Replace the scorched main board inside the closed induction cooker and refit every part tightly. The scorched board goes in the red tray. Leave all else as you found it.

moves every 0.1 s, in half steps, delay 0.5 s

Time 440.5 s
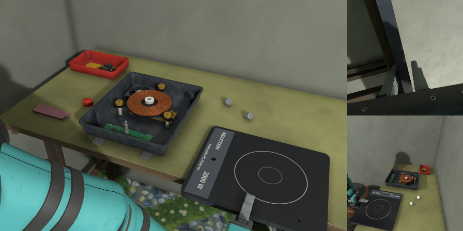C537 R548660379540488591495401489013

R498488499503500497500
R498480499506500496500
R498474499
R498470499
R497470501
R497474501510500496500
R497480501511500494500
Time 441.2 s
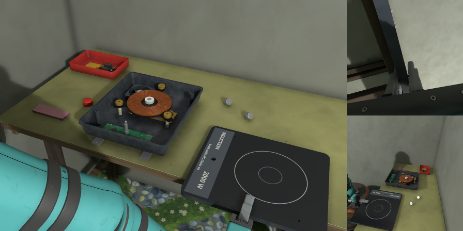C537 R548660379540488591495401489013

R498486499511500494500
hold
hold
R497492501508500497500
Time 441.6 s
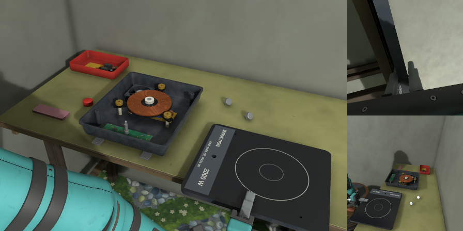C537 R548656379540488591495401489013

hold
hold
R498470499
R496446500508498497500
R489422506
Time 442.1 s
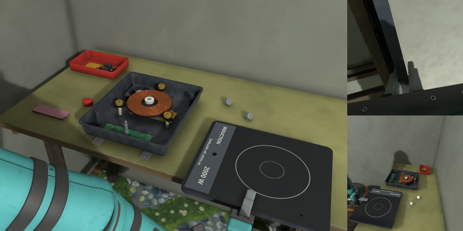C537 R548655379540486591493401487013

R480414513509494495500
R471420523506488496500
R463432533506476496500
R460456542508468497500
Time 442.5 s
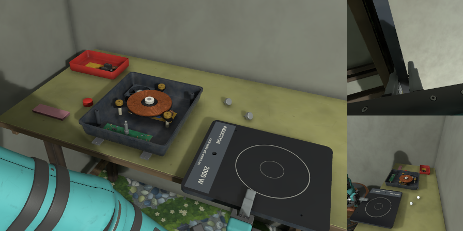C537 R548654379540485591494401487013

R460476546508464497500
R461488549508462497500
R465492549505462498500
R467492549507460499500
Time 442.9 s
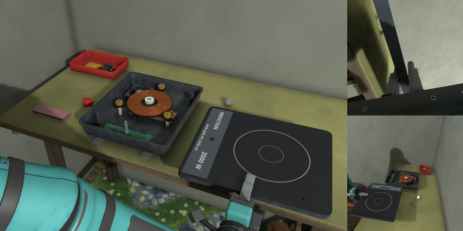C537 R544640382534485593494401486013

R472494549507460499500
R474496550507460499500
R475496550507460499500
R477494553506460500500
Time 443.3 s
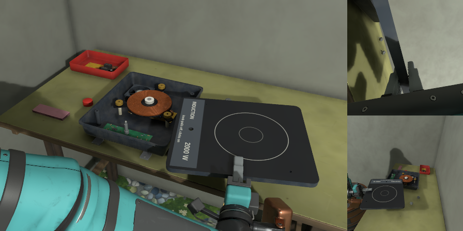C537 R538637389513485598497401486013

R478494556506460500500
R476496559506460500500
R474496561506460500500
R472494564506460502500
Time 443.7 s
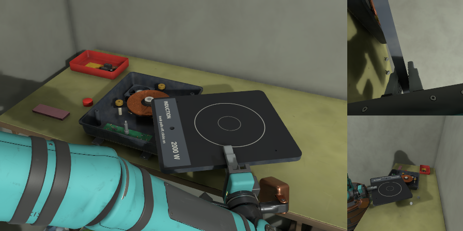C537 R532637399483486598500401486013

R471494566505462504500
R468494569507462505500
R465496572507460505500
R458496578506458502500
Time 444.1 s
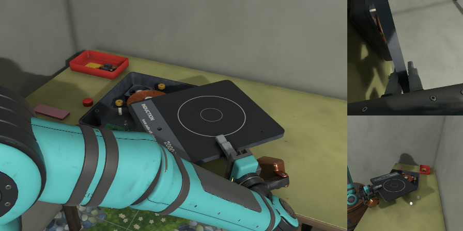C537 R529637408460487591503401487013

R455496581503460503500
R449496585505462504500
R444496585504464506500
R441496584504466506500
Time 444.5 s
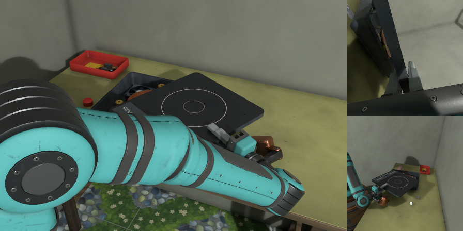C537 R523637421434487574506401489013

R441494578502472505500
R445494562504484506500
R454494546504492506500
R465494529
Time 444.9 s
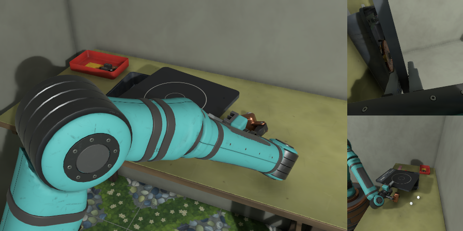C537 R515637435417488554508401491013

R473494519
R480494513
R484494509
R490492504
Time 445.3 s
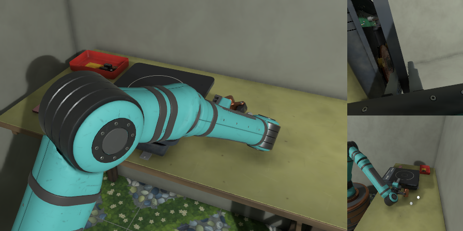C537 R506637448409489540509401493013

R495494502501500509500
R498492499502500512500
R499494497502500512500
R499492497503500510500
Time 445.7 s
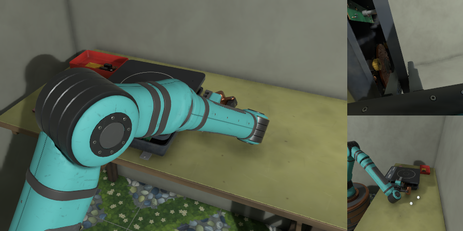C537 R501638453409489539509401493013

hold
R498492499501500507500
R498492499503500510500
hold
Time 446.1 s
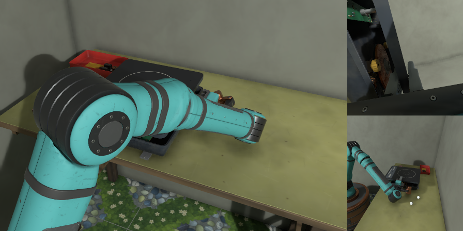C537 R500638453409487539511401494013

hold
R503494497503500503500
R509494495501500503500
R509496495500500500500
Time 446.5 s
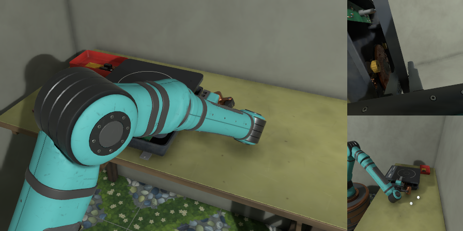C537 R500638453409487539512401494013

R505496498499500497500
R501498498500502496500
R498498499500500496500
R498498499499500497500
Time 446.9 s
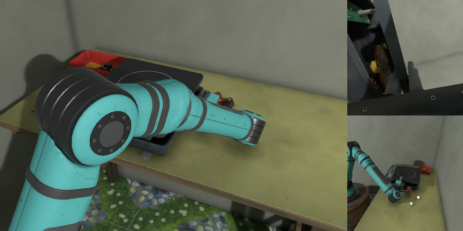C537 R500638453409487539512401494013

R498498499498500499500
R499496497500500500500
R499496497502500501500
R499496497502500501500
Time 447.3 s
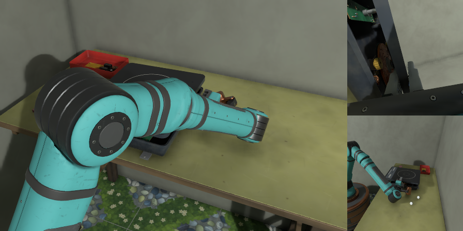C537 R501638453409493540507400497013

R498496499502500501500
R499498497500500500500
R501498498499500497500
hold
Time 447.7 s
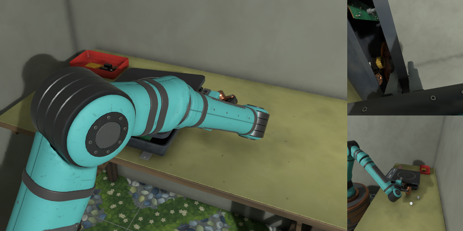C537 R501639453408499540501400500013

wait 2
R501494498497500492510
R501492496497500492512
R507488494497500492500
R514492491497500492500
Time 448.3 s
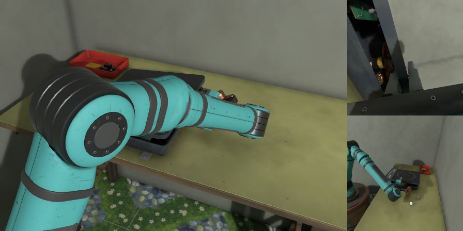C537 R501640453408500540500400500013

R526496489496500490500
R531502487493500484500
R534504486491500479500
R529506486489500474500
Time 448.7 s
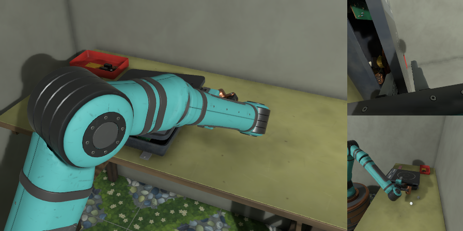C537 R501639453408504540497400501025

R522506487489500474500
R519506490491500475500
R514504493491500479500
R509502495493500484500
